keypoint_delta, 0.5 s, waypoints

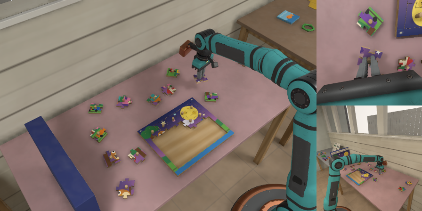R 222 1024 1093, 0 100 0, -70 1 -71, 10. Camera 1099, 0 76 66, 100 0 0

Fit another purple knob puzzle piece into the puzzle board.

R439499339497501481500500517
